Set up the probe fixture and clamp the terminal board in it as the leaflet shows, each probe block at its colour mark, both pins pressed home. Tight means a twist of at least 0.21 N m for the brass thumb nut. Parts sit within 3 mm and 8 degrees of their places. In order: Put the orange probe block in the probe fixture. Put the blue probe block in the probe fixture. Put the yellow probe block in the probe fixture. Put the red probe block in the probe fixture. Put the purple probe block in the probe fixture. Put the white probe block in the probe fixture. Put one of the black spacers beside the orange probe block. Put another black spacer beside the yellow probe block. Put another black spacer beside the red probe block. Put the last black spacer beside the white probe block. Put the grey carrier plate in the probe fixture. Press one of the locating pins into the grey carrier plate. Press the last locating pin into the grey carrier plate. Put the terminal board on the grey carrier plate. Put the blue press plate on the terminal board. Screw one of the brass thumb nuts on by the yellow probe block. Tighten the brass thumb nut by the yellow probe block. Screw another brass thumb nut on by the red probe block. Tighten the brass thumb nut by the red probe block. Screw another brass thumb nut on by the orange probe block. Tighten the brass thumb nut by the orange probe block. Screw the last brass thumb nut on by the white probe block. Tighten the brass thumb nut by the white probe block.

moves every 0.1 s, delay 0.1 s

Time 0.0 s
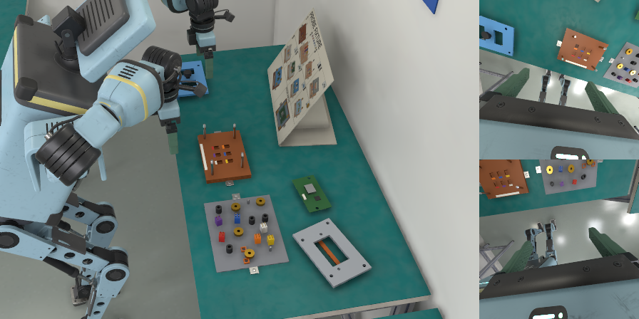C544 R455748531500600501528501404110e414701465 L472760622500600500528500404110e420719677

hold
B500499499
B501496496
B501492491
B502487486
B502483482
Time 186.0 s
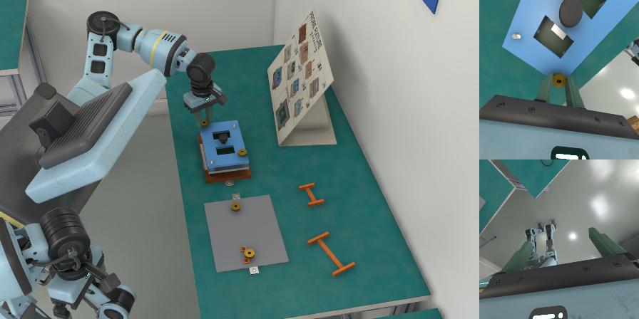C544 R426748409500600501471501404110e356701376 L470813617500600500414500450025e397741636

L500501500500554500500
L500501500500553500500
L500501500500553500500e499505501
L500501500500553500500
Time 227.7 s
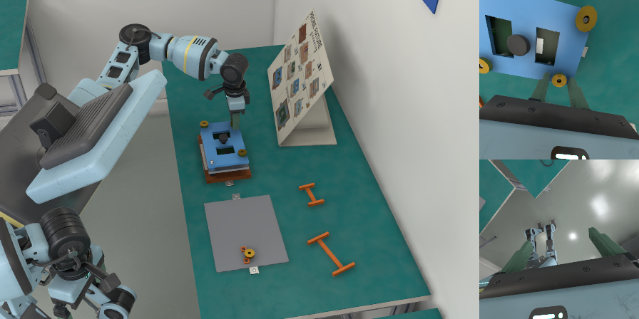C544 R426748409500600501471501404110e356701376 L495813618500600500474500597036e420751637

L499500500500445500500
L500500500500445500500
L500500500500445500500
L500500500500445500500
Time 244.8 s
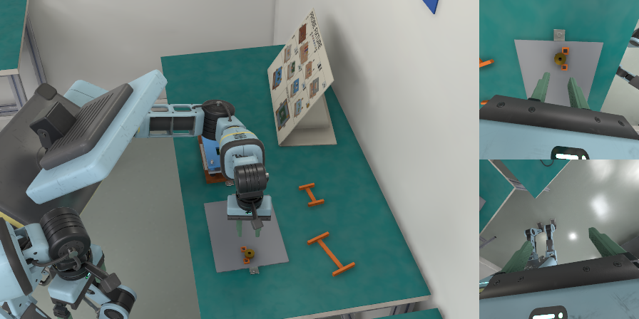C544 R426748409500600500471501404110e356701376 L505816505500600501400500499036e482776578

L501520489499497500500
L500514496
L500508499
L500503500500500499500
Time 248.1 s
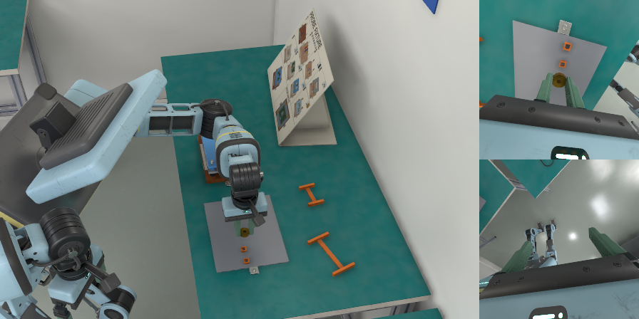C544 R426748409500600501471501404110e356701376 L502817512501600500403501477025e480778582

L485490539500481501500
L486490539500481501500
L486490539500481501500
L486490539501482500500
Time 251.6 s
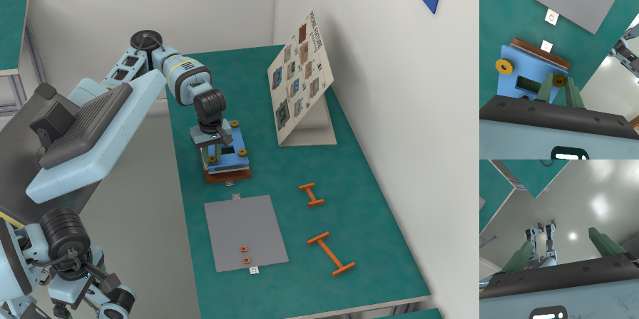C544 R426748409500600501471501404110e356701376 L478813576500600500404500471025e428755635

L500501500500553500500
L500501500500553500500
L500501500500553500500
L500501500500553500500
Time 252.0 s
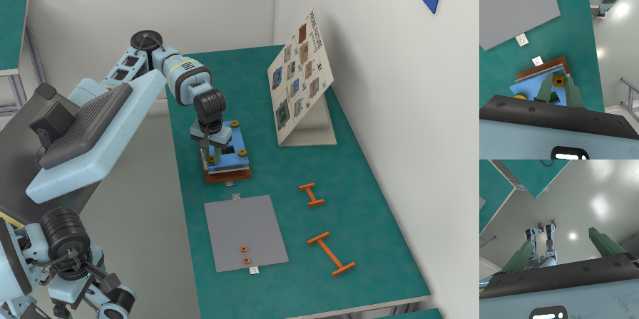C544 R426748409500600501471501404110e356701376 L478813576500600500412500548025e429755635

L500501500500553500500
L500501500500553500500e500503501
L500501500500553500500
L500501500500553500500
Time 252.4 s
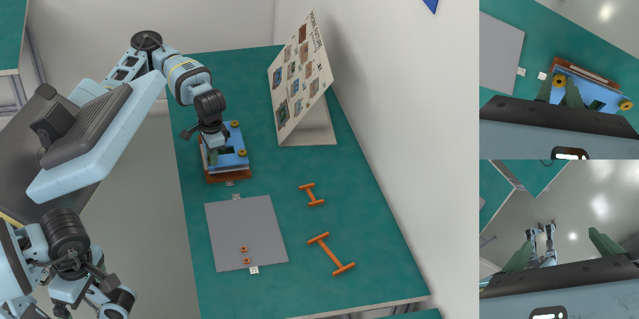C544 R426748409500600501471501404110e356701376 L478813576500600500472500596025e429756635

L500501500500553500500
L500501500500553500500
L500501500500550500500
L500501500500531500500
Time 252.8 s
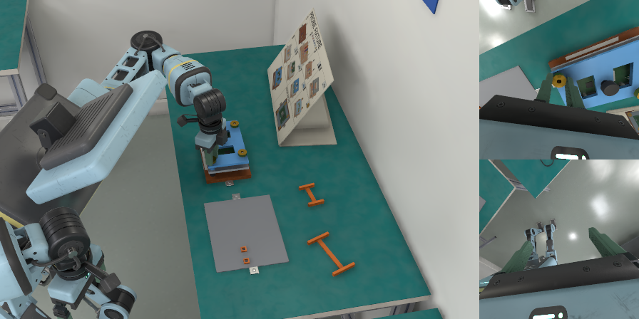C544 R426748409500600501471501404110e356702376 L478813576500600500549500587025e429756635

L500501500500511500500
hold
hold
L500501500500500500511
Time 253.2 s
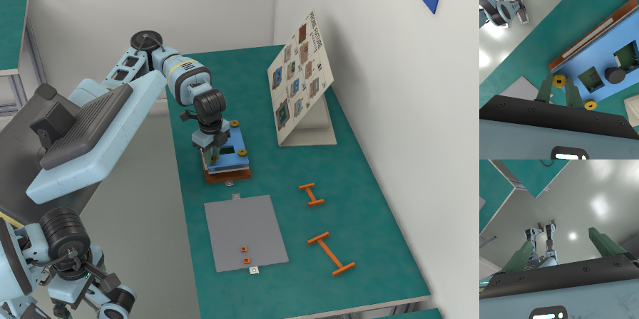C544 R426748409500600501471501404110e356702376 L478813576500600500564500577025e429756635

hold
hold
hold
L500500500500496500500
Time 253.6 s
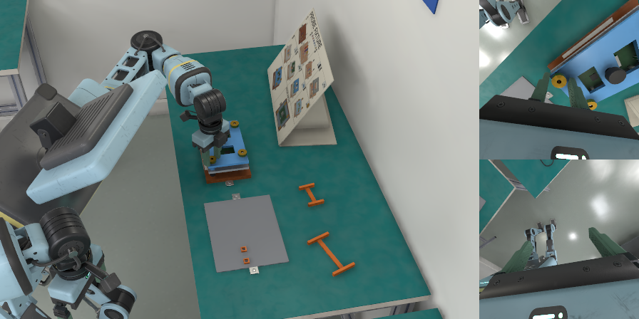C544 R426748409500600501471501404110e356702376 L478813576500600500564500577036e429756635

L500500500500477500500
L500500500500456500500
L500499500500446500500
L500500500500445500500
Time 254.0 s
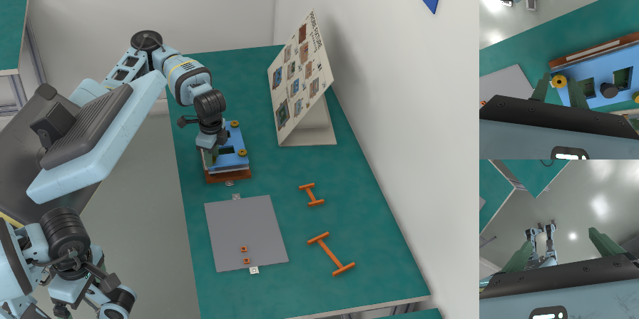C544 R426748409500600501471501404110e356702376 L478813576500600500526500597036e429755635

L500500501500445500500
L500500501500445500500e500502501
L500500500500445500500
L500500499500445500500
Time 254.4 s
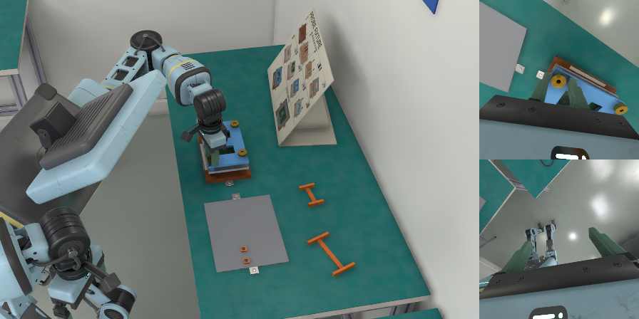C544 R426748409500600501471501404110e356701376 L478813576500600500447500584036e428755635

L499500500500445500500
L500500500500445500500
L500500500500445500500
L500500500500445500500
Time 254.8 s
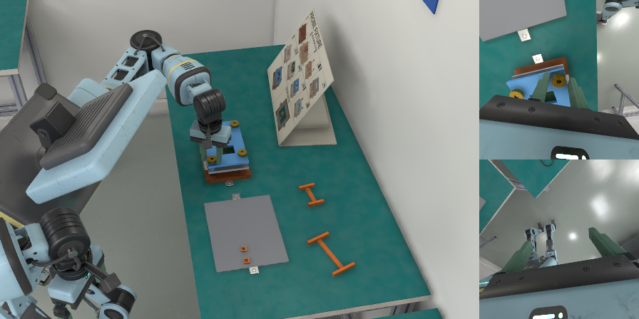C544 R426748409500600501471501404110e356701376 L478813576500600500402500518036e428755635

L500500500500445500500
L500500500500445500500
L500500500500445500500
L500500500500445500500e501503501
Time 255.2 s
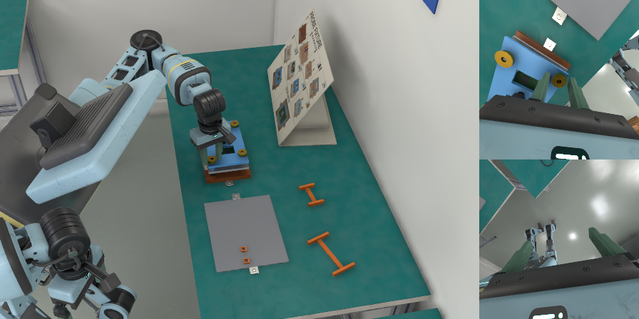C544 R426748409500600501471501404110e356701376 L478813576500600500420500440036e428755635

L500500500500445500500
L500500500500445500500
L500500500500445500500
L500500500500445500500
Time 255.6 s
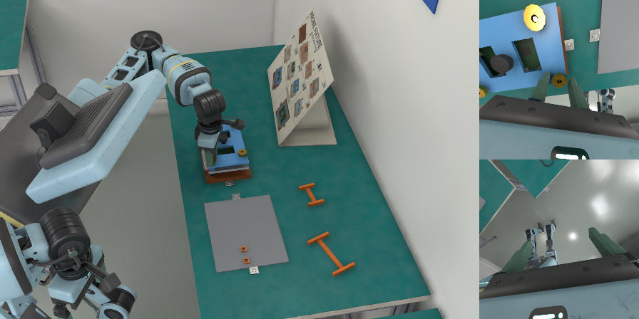C544 R426748409500600501471501404110e356701376 L478813576500600501489501401036e429756635

L500500500499445500500
L500500500499445500500
L500500500500445500500
L500500500500445500500
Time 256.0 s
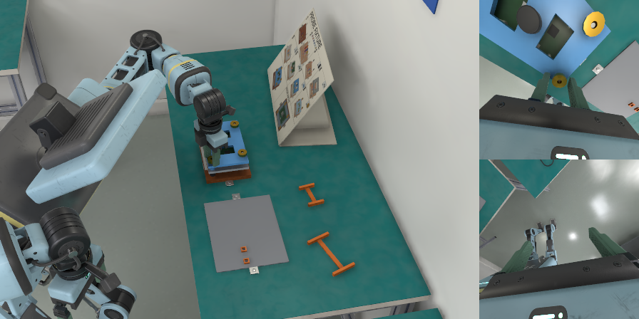C544 R426748409500600501471501404110e356701376 L478813576500600500566500425036e428755635

L500500500500445500500
L500500500500447500500e501504501
L500500500500460500500
L501499500500475500500
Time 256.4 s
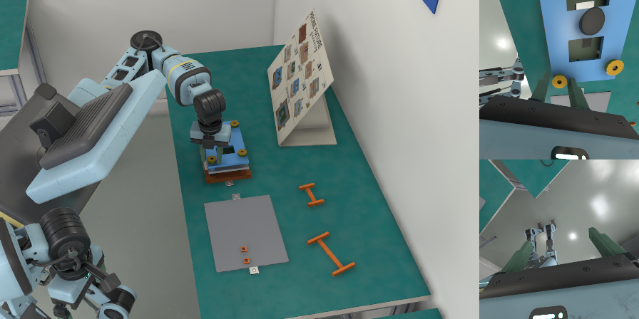C544 R426748409500600501471501404110e356701376 L478813576500600500600500493036e428756635

L500500500500488500500
hold
hold
L500500500500500500464
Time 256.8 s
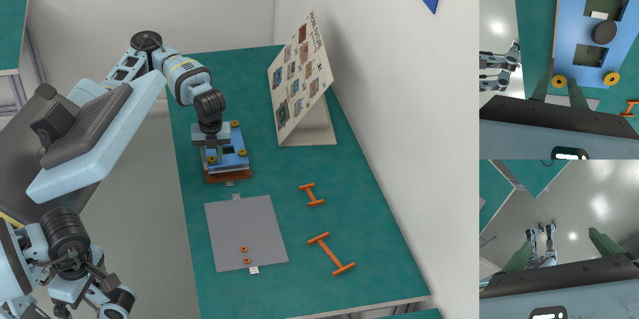C544 R426748409500600501471501404110e356701376 L478813576500600500600500509036e428756635

hold
hold
hold
L500500500500504500500
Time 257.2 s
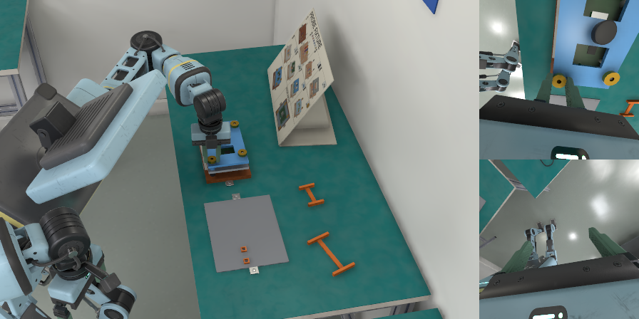C544 R426748409500600501471501404110e356701376 L478813576500600500600500509025e428756635

L500500500500522500500
L500500500500541500500
L500500500500550500500
L500500500500552500500
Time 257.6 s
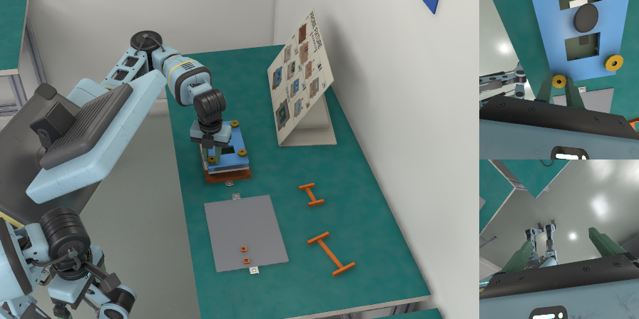C544 R426748409500600501471501404110e356701376 L478813576500600500595500469025e428756635

L500500500500553500500
L500500500500553500500
L500500500500553500500
L500500500500552500500
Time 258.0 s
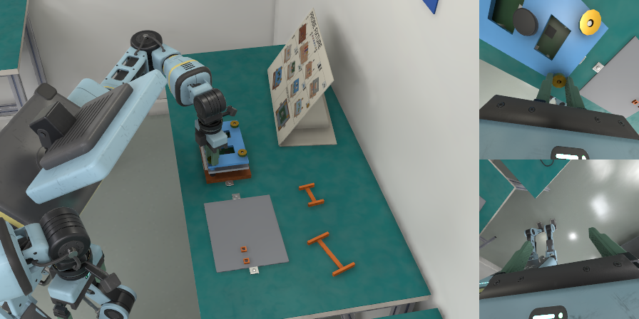C544 R426748409500600501471501404110e356701376 L478813576500600500545500411025e428755635

L500500500500552500500
L500500500500553500500
L500500500500553500500
L500499500500552500500
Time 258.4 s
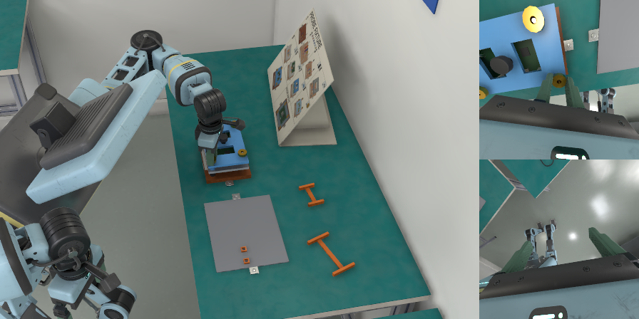C544 R426748409500600501471501404110e356701376 L478813576500600500468500405025e429755635

L500499500500552500500
L500499500500553500500e500503501
L500499501500553500500
L500499501500552500500
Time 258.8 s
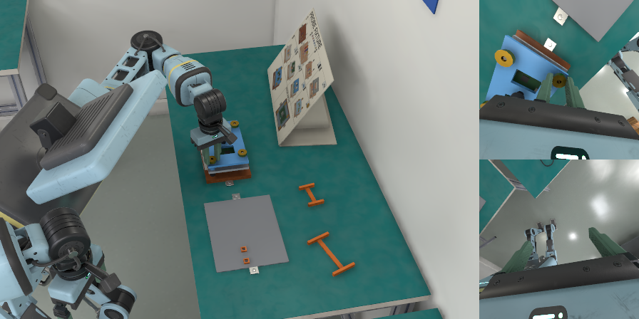C544 R426748409500600501471501404110e356702376 L478813576500600500411500455025e429756635

L500499501500552500500
L500499501500552500500
L500499501500553500500
L500499501500553500500
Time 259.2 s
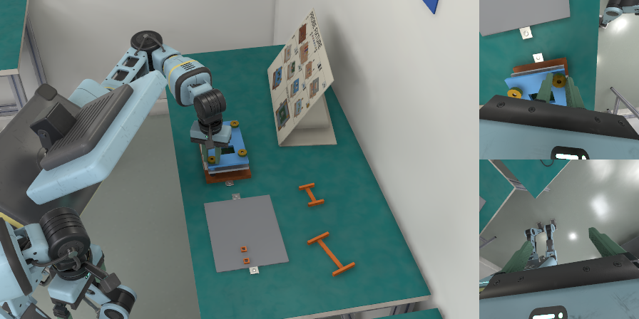C544 R426748409500600501471501404110e356702376 L478813576500600500405500531025e429756635

L500499501500552500500
L500499501500552500500
L501499501500552500500
L501499500500552500500
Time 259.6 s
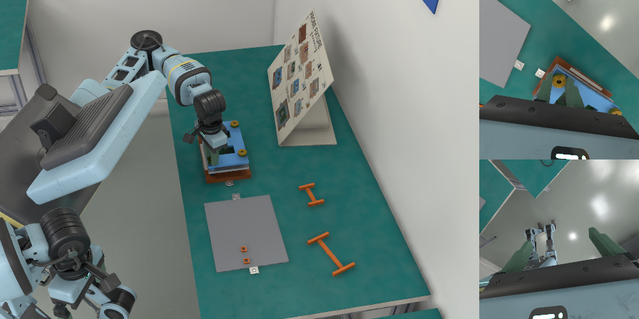C544 R426748409500600501471501404110e356702376 L478813576500600500455500589025e429755635

L501499500500553500500
Re500499500 L501499500500553500500e499503500
L501499500500552500500
L501499500500549500500
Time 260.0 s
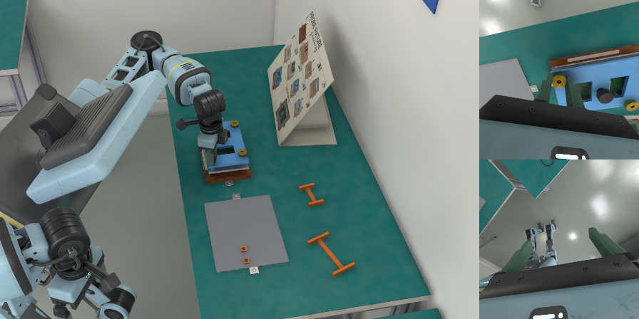C544 R426748409500600501471501404110e356702376 L478813576500600500531500595025e429756635

L500499500500531500500
L500499500500511500500
hold
hold
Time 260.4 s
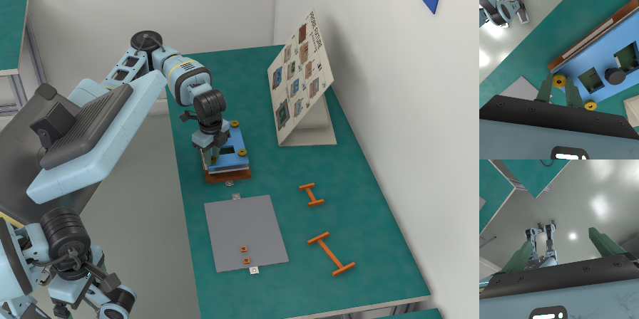C544 R426748409500600501471501404110e356702376 L478813576500600500564500577025e429756635

hold
hold
L500498500
hold
hold
L500498500500500500511
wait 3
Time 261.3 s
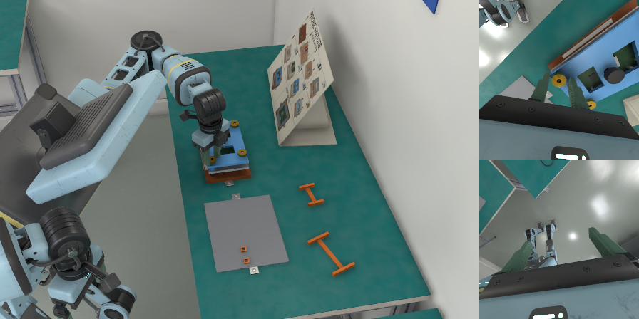C544 R426748409500600501471501404110e356701376 L478813576500600501564499577036e428756635

L500500500500488500500
L500500500500466500500
L500500500500450500500
L500500500500445500500
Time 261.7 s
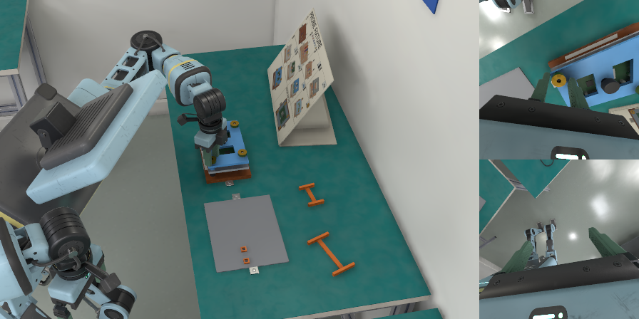C544 R426748409500600501471501404110e356702376 L478813576500600501535499594036e429756635

L500500500500445500500
L500501500500445500500
L500500500500445500500
L500500500500445500500
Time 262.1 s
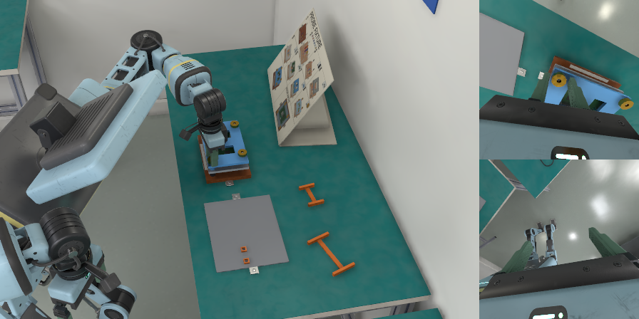C544 R426748409500600501471501404110e356702376 L478813576500600500455500589036e429755635

L500500500500445500500e500503501
L500500500500445500500
L500500500500445500500
L500500500500445500500
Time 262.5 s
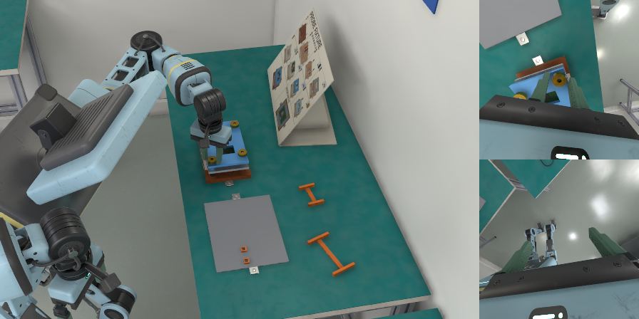C544 R426748409500600501471501404110e356702376 L478813576500600500404500528036e429756635

L500500500500445500500
L500500500500445500500
L500500500500445500500
L500500500500445500500
